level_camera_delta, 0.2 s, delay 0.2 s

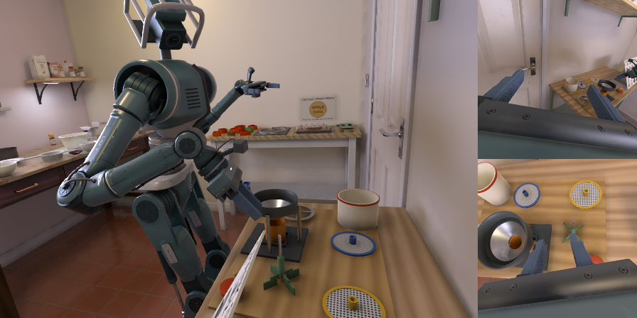R 14 280 577, 62 78 -6, -10 0 -100, 42. L 132 38 1328, 58 7 -81, -81 13 -57, 110. Base. Camera 454, -2 27 96, 100 9 0

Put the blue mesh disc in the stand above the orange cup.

R590494506502499525500 L500500500 B500500500
